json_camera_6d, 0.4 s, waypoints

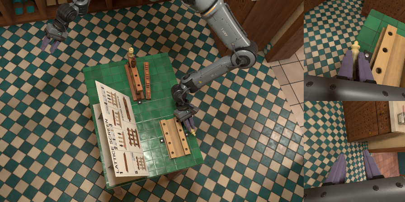R -507 -253 1343, -58 73 37, -61 -8 -79, 38. L 196 135 1409, 33 83 44, -84 47 -27, 13. Base. Camera 2156, 8 -38 -92
{"right": {"position": [-0.507, -0.253, 1.343], "rotation": [0.546, 0.680, -0.489, -0.610, -0.078, -0.789], "gripper": 0.038}, "left": {"position": [0.196, 0.135, 1.409], "rotation": [0.434, 0.284, -0.855, -0.840, 0.471, -0.269], "gripper": 0.013}, "base": [0.000, 0.000, 0.000]}

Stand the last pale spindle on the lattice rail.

{"right": {"position": [-0.507, -0.254, 1.343], "rotation": [0.545, 0.681, -0.489, -0.610, -0.078, -0.789], "gripper": 0.038}, "left": {"position": [0.184, 0.109, 1.371], "rotation": [0.506, 0.258, -0.823, -0.829, 0.408, -0.383], "gripper": 0.000}, "base": [0.000, 0.000, 0.000]}
